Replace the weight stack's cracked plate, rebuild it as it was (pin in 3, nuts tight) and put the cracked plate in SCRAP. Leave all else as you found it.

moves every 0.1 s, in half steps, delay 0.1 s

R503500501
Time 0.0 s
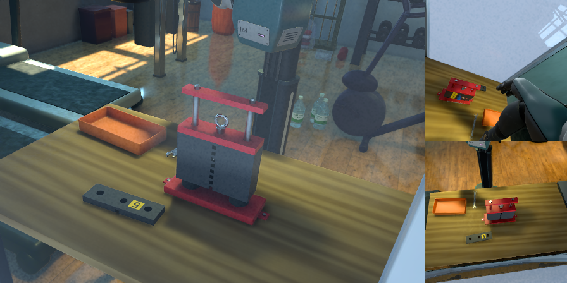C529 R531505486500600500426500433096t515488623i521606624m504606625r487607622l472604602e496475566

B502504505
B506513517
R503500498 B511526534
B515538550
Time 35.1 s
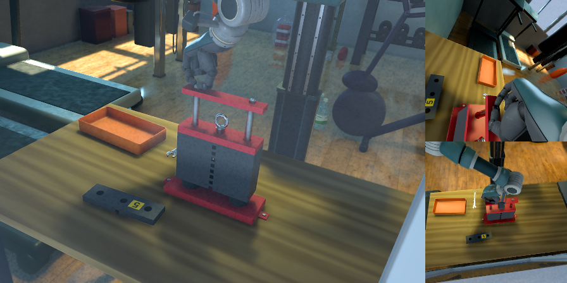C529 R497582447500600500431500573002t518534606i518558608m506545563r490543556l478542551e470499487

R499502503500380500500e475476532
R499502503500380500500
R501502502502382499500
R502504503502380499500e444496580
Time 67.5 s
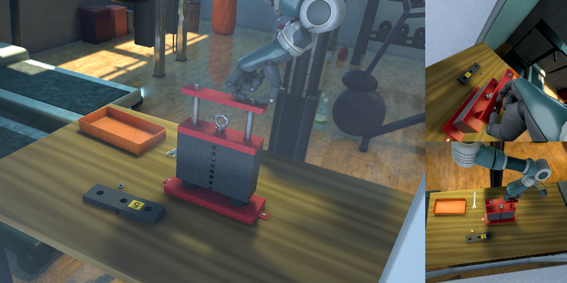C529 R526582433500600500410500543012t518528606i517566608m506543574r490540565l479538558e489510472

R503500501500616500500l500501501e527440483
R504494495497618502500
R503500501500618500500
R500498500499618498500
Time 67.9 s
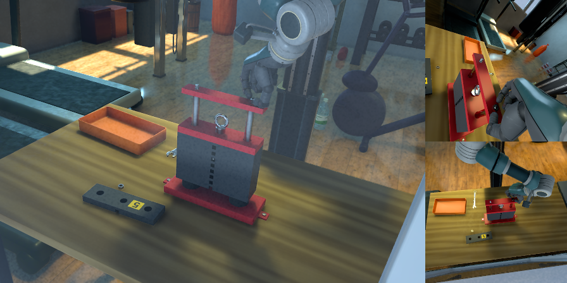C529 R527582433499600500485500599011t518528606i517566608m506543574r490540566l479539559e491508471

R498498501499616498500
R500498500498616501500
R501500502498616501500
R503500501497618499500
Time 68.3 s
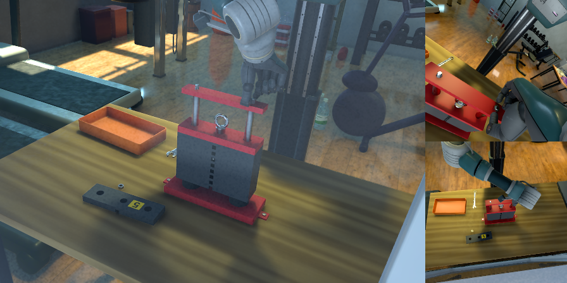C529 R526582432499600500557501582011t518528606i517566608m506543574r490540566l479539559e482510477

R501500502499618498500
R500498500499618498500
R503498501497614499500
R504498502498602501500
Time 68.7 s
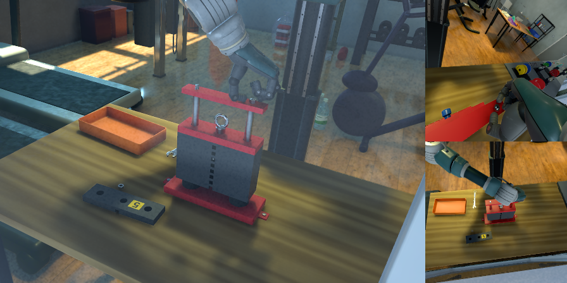C529 R526582432499600501599501510011t518528606i517566608m506543574r490540566l479539559e465510492

R504498502497592499500
R506498501497576499500
R504498502499542498500
hold
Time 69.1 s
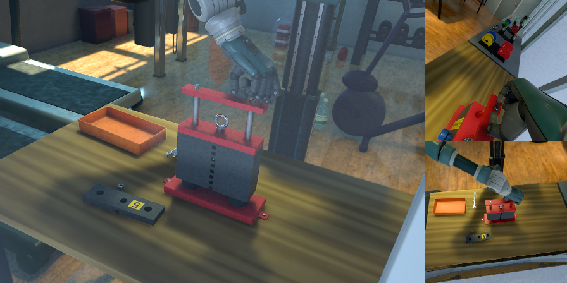C529 R526582432499600500587501451011t518528606i517566608m506543574r490540566l479539559e458501501

hold
R504500502
Rt500504500i501496500
R504500502498498501500t500505500i501495500
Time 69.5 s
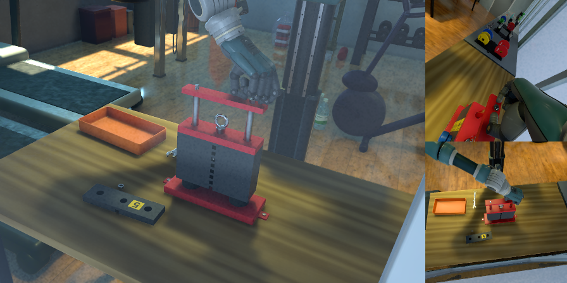C529 R526582432500600500586500449011t518528606i517566608m506543574r490540566l479539559e458500502

R503500501499496503500
R503500501501492502500i500495500
R504500502500490500500i500495500
R504500502500490500500t499501500i500495500
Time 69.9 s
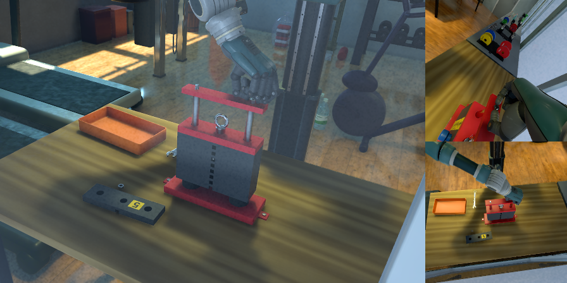C529 R526582432499600500588501453003t518533607i518560608m506543574r490540566l479539559e458500501

R501500502500490500500t500503500i500501500
R501500502500488500500
R501500502500486500500t500500499i500497499
R503500501500478500500t500502498i501493497m500500498r500500498l500500499
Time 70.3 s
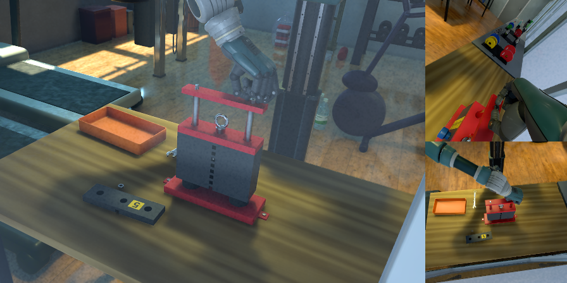C529 R526582432499600500592501461002t518535607i518560608m506543574r490540566l479539559e458503501

R504500500500464500500t501505497i502490496m500500497r500500497l501500497
R504500502500444500500t501506497m500500497
R504500502500424500500m500500497r500500497l501501497
R502502503501402502500m500500497r500500497
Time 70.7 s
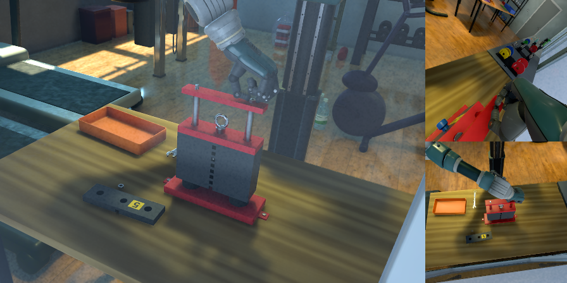C529 R526582432499600500600501492001t518535606i519559608m506543571r490540563l479539556e460507498

R502502503499386503500m500500497l500500498
R502502503500380500500i501491495m500500497r500500497l500500498
R502502503500380500500
R502502503501380502500m500500497r500501497l500501498
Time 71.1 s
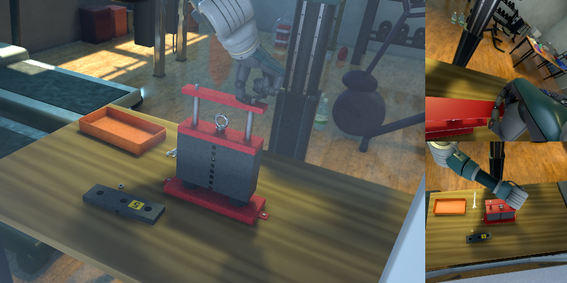C529 R526582432500600499566500575001t518535606i518558608m506544566r490540559l479540553e477512481

R502502503499380503500
R500502504499380503500e567480456
R500502504499378503500t501507497m500501498r500501499l500501499
R499500503499378503500
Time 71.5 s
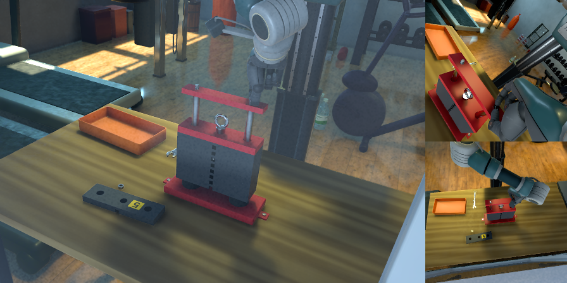C529 R526582433500600499495501600002t518534606i518558608m506544564r490541557l478541552e488510473

R499502503499380503500
R499502503499380503500r500501499
R499502503501380502500
R499502503500380500500e493454507
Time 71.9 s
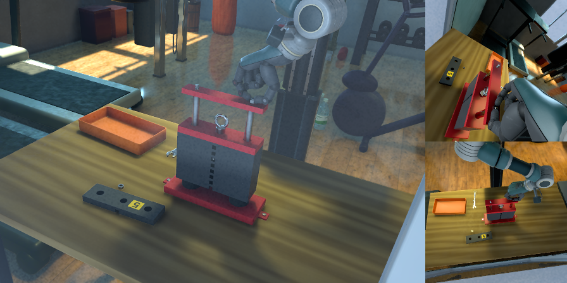C529 R526582433500600499419500559002t518534606i518558608m506545563r490542556l478542551e493504470

R499502503500380500500
R499502503500380500500
R501502502501382502500e444482535
R501502502500382500500
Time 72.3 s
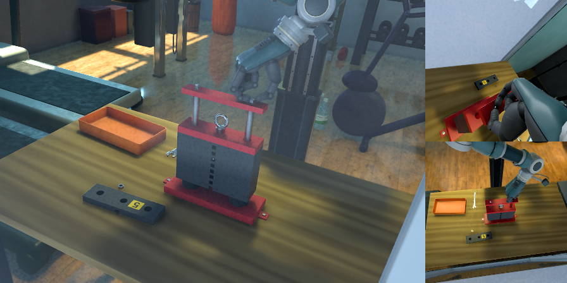C529 R526582433500600500403500475002t518534606i518558608m506545563r490542556l478542551e489494473

R501502502500380500500
R501502502500380500500
R503502501502380499500
R504502502502380499500e443470567
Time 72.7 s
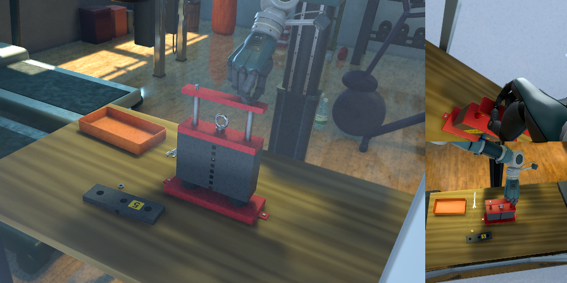C529 R526582432499600500457500409002t519534606i518558608m506545563r490542556l478542551e475489484

R504502502499394498500
R504502502499438498500
hold
hold
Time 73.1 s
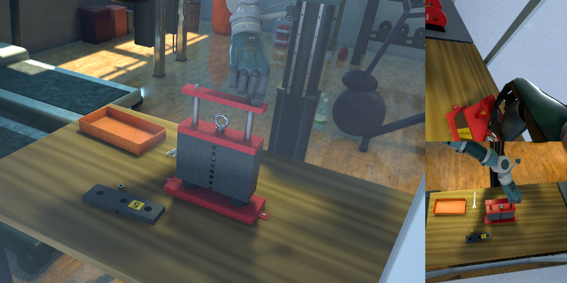C529 R525582432498600500517500401002t519534606i518558608m506545563r490542556l478542551e467483494

R503502505499504498500t499507497i501493497r499501499
R503502505499510498500t500503499i501497499r500501500e490520506
R503502505502526499500t500499500i500500499r500499500e484542505
R503502505502546499500i500501500r500499500e486560497
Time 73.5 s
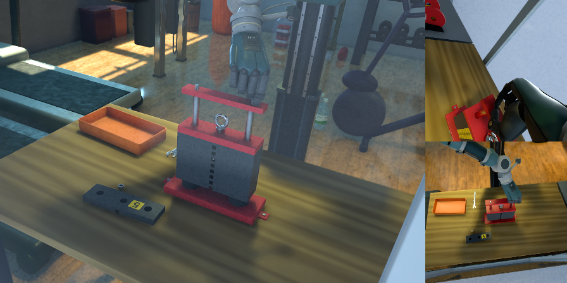C529 R526582432499600499512499401002t518535606i518559608m506545563r490543556l478542551e466484495

R502502503502576499500t501497501i500501500
R502502503499604498500t501497500i500502500
R506502501499618498500t500495501i499503499
R506500501500620500500t499496500i499506499m500499505r500499504l501498502
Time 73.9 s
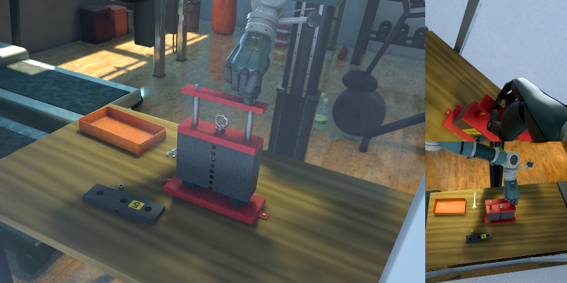C529 R525582433500600500454500411006t519532606i518562608m506545563r490542556l478542551e468495490

R504498502500620500500i499504500m500498507r500499503l501497503e571524436
R504498502498620501500t499499500m500499508r500499507l500498506
R506500501498622501500m500500506
R507502503502620499500m500501504l500500503
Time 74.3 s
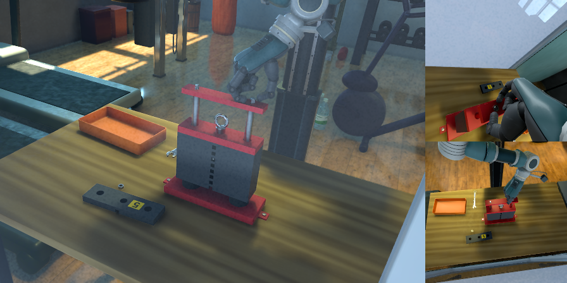C529 R526582433500600499403500478011t518529606i517566608m506543571r490540562l478539556e482502477

R506500501502618499500r500500502l501500502
R504498502501618502500r500500502l501500502
R503498501500618500500m500500501r500500502e536472478
R504500500500618500500
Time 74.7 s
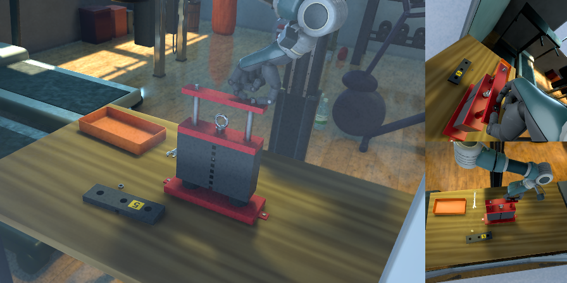C529 R526582433500600501421500561011t518528606i517566608m506544573r490540565l479539559e490512472

R503494498498618501500
R503500501500616500500
R499500498497616499500
R500500500497616499500e447516533
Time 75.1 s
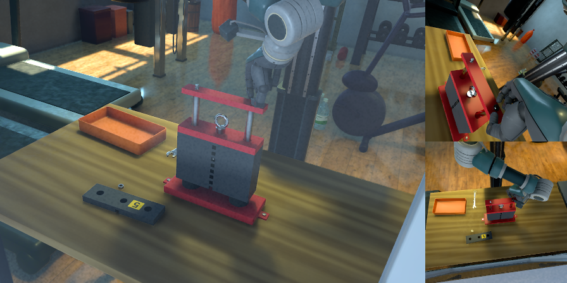C529 R527582433499600500495500600011t518528606i517566608m506543574r490540566l479539559e490511472

R500498500500618500500
R501500502500618500500
R501500502499618498500
R501498502497616499500e422510575
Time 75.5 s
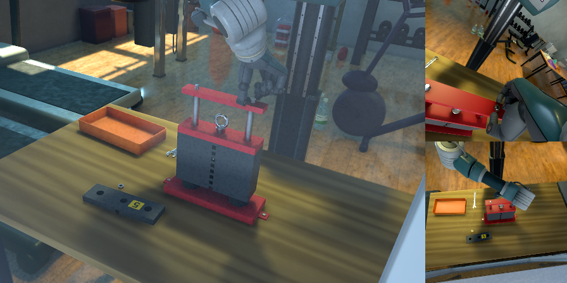C529 R526582432499600500573501568011t518528606i517566608m506543574r490540566l479539559e477514480

R501500502498616501500
R503500501498616501500
R503498501497606499500
R506498501497596499500e465440546
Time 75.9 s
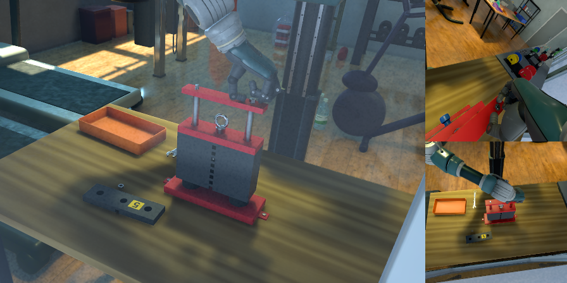C529 R526582432499600501599502490011t518528606i517566608m506543574r490540566l479539559e462513496

R506498501497574499500e487420520
R506498501497538499500
hold
hold
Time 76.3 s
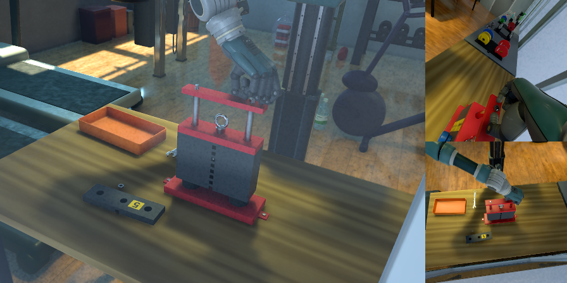C529 R526582432499600500586501449011t518528606i517566608m506543574r490540566l479539559e458501502

hold
R502498503
Rt500502500i501497500
Rt500505500i501495500
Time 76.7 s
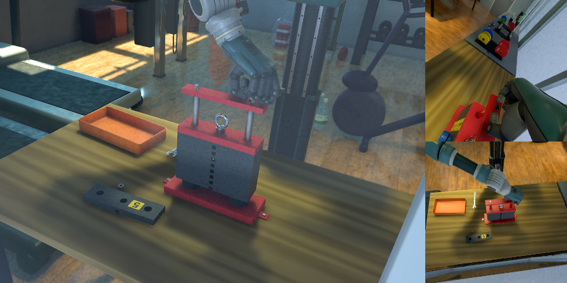C529 R526582432499600500586501450011t518528606i517566608m506543574r490540566l479539559e458501502

R503500501500496500500i501495500
R503500501500494500500i500495500
R503500501500492500500i500495500
R504500502500490500500t500501500i501495500
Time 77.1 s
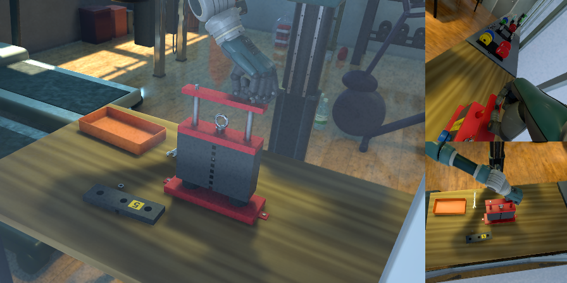C529 R526582432499600500588500452004t518533606i518560608m506543574r490540566l479539559e458502502

R504500502500490500500t500502500i500500499
R501500502501488502500t500501500i500499499
R501500502500486500500t500501499i500496498m500500499r500500499
R504500502500480500500t500504497i501492496m500500497r500500497l500500498
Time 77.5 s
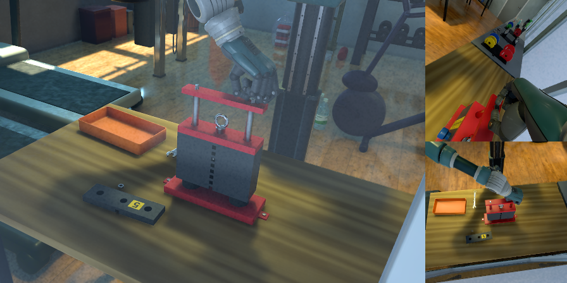C529 R526582432499600500592501460002t518534607i518560608m506543574r490540566l479539559e458504502

R502500503500470500500t501506496i502490495l501500497
R501500502499450503500i502491496m500500497r500500497
R502500503499430503500m500500497r500500497l501501497
R502500503500408500500t500506497m500500497r500500497
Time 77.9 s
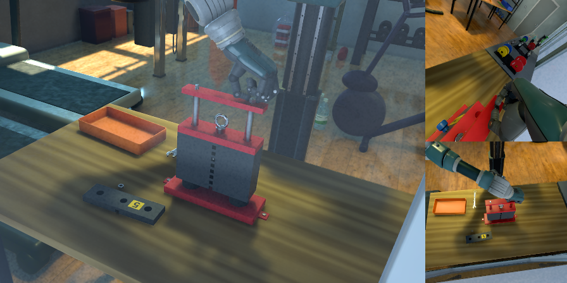C529 R526582432499600499599501488001t518535606i519559608m507544571r490540562l479539557e460508499

R502500503502390499500m500500497r500500497l500500498
R502500503501380502500i501491495m500500497r500500497l500500498
R502500503501378502500
R502500503501380502500m500500497r500501498l500501498
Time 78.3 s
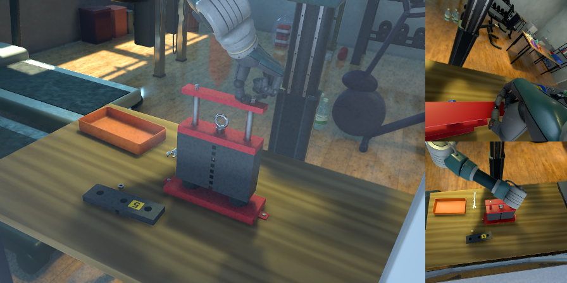C529 R526582432499600499578501563001t517535606i518559608m507544567r490540559l479540554e471513486

R502500503500380500500
R502500503500380500500e568480455
R502500503501380502500m500501498r499501499l500501499
R502500503499380503500
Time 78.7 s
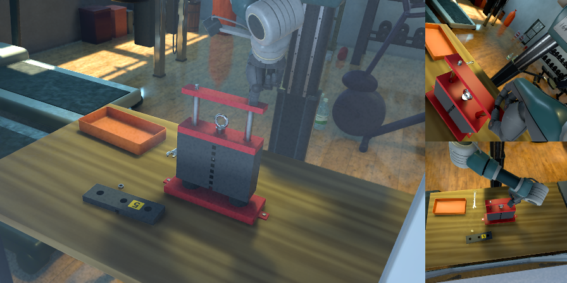C529 R526582433500600499500501600002t517534606i518558608m507544564r490541557l479540552e486511474

R500500504500382500500
R500502504500382500500r500501499l500501499
R500502504501380502500
R499502503501380502500
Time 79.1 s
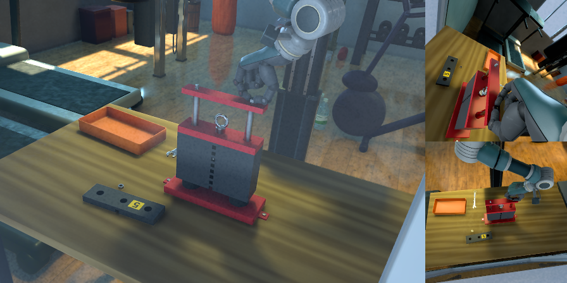C529 R526582433500600499423500564002t518534606i518558608m507545563r490542556l478542551e492505470

R499502503500382500500e482454513
R499502503500382500500
R499502503502380499500e450472534
R499502503502380499500e436486545
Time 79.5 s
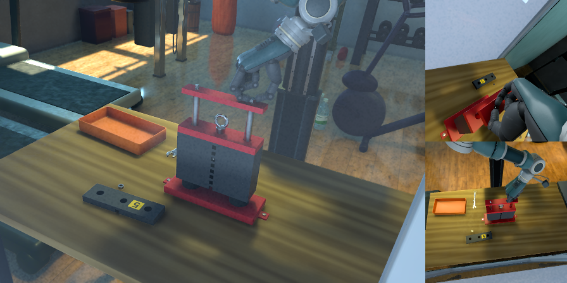C529 R526582433499600500402499481002t518534606i518558608m507545563r490543556l478542551e489496473

R501502502500382500500
R501502502500382500500
R501502502500380500500
R502502503502380499500
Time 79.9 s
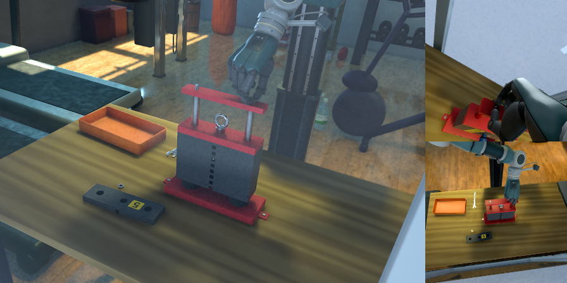C529 R526582432499600500452500412002t518534606i518558608m507545563r490543556l478542551e476491484

R502502503502386499500e454466562
R502502503499424498500
hold
R503500505501496497500
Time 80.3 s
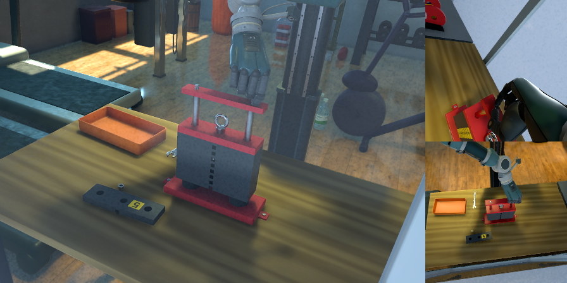C529 R525582432498600500517500401002t519534605i518558608m507545563r490543556l478542551e466484495

hold
hold
R502502503499506498500t500505498i502492496
R502502503499512498500t500502500i501497499e491522501
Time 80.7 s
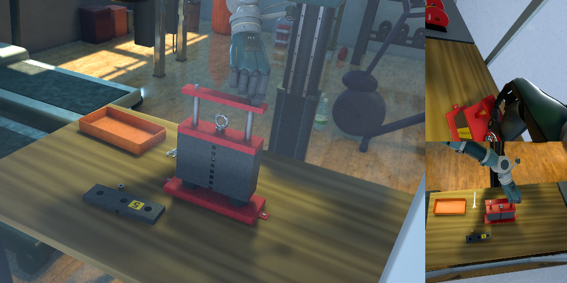C529 R525582432498600500517500401002t518535606i518558608m507545563r490543556l478542551e466484496

R503502505501526497500t500499500i500501500e488536500
R503502505501546497500t500498500i499501500
R502502503502578499500t500497500i499502500
R504500502502604499500t500497500
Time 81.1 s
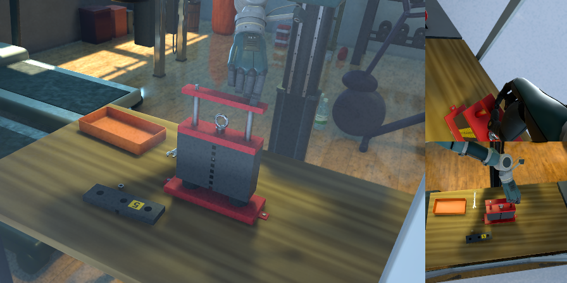C529 R525582433499600500492499400004t518534606i518561609m507545563r490543556l478542551e465490495

R506500501499616498500t500494501i500505499m500500501r500500501l500500501
R506500501499620498500t499496501i499505499m500499505r500500503l500498503e566534432
R504500502500620500500m500498507r500499503l501497504
R504500502501620502500i500501500m500499507r500498507l501499503e566532447
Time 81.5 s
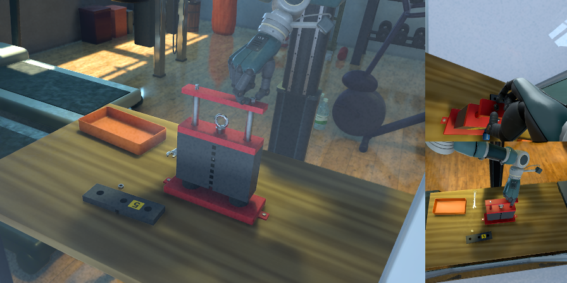C529 R526582433500600500421500439011t518528606i517566608m507544566r490542558l478541553e476497482

R504500502500620500500m500500506l500500502
R506500501500620500500m500501504r500500504l500500502e553528467
R506500501500620500500r500500502e550506471
R506498501500620500500m500500501r500500502l500500502e538508478
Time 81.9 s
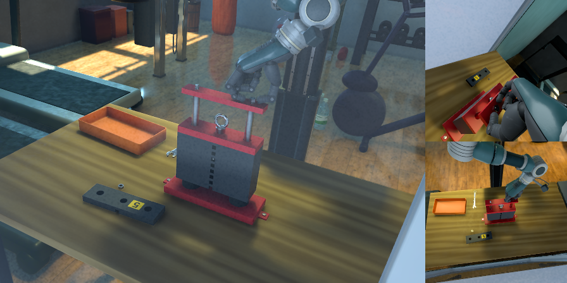C529 R526582433500600500402500521012t517528607i518566608m507544573r490541564l478540556e488503473

R506496501500618500500m500500501
R504504502502618499500l500500502
R502500499499618498500e494510501
R502498499499616498500
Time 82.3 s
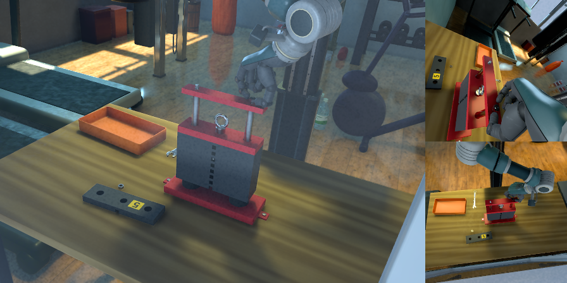C529 R527582433500600500454500589012t517528607i518566608m507544574r490541566l478540558e492508470

R502496499498616501500l501500501
R501500502500618500500
R501500502499618498500
R500498500497616499500l500499501
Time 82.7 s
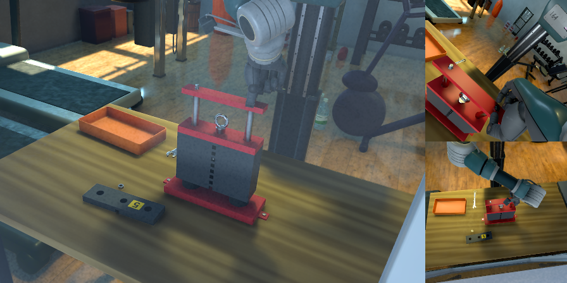C529 R526582433499600500538500593012t517528607i518566608m507544574r490541566l479540559e485510474

R500498500498616501500
R503500501499618498500
R503500501497618499500
R501500502497616499500
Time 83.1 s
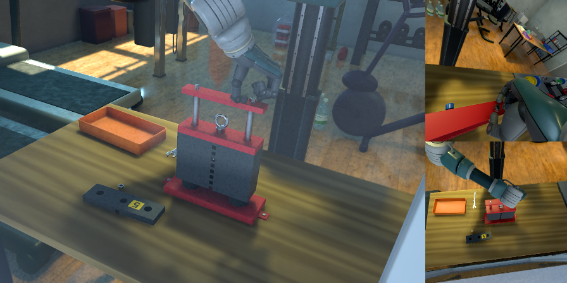C529 R526582432499600500595501531012t517528607i518566608m507544574r490540566l478539560e469511487

R503498501497604499500
R504498502497590499500
R506498501497574499500
R506498501499542498500
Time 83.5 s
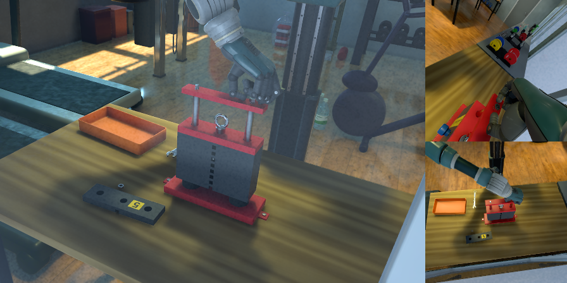C529 R526582432499600500589501455012t517528607i518566608m507544574r490540566l478539560e459500501

R504498502
R502500503500502500500
hold
R504498502
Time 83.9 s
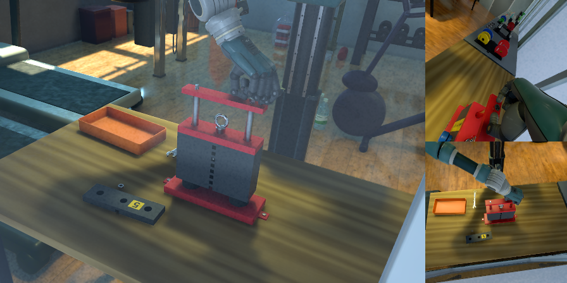C529 R526582432500600500586500449012t517528607i518566608m507544574r490540566l478539560e459499501

Rt500504500i500496500
R503498501500498500500t500505500i500495500
R503500501500494500500i500495500
R503500501499492503500i501495500
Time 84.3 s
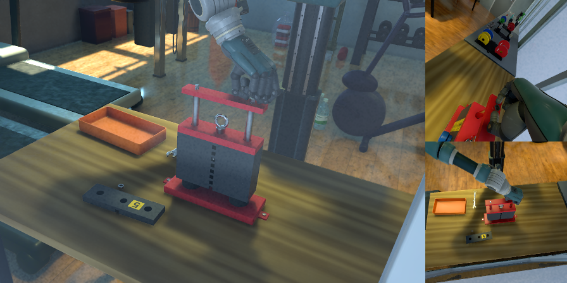C529 R526582432500600500587500450006t517532607i518562608m507544574r490540566l478539560e459499501

R504500502501492502500t500501500i501495500
R504498502500490500500t500501500i500499500
R502500503500490500500t500503500
R501500502500488500500t500500499i500497498
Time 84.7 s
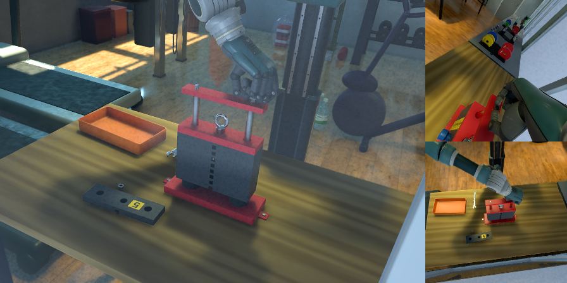C529 R526582432499600500590501456003t517534607i518560609m507544574r490540566l478539560e459500501

R503500501500484500500t500503498i501493497m500500498r500500498l501501498
R504500502500476500500t501505496i502490495m500500497r500500497
R503500501500464500500m500500497l501500497
R501500502500444500500t501506497m500500497r500500497l501500497
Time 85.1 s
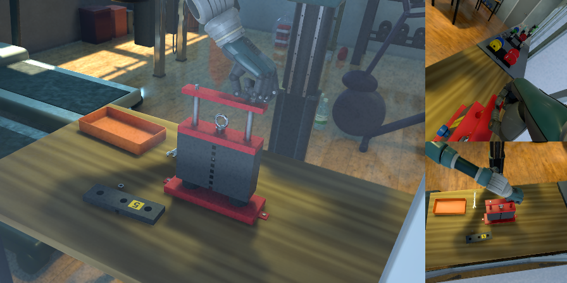C529 R526582432499600500595501470002t518535606i518559608m507544572r490541564l479540558e459504500

R502498503500424500500m500500497r500500497
R502500503501404502500m500500497r500500497l500500498
R502500503501392502500m500500497r500500497l500500498
R502500503500388500500i502491495m500500497l500500498
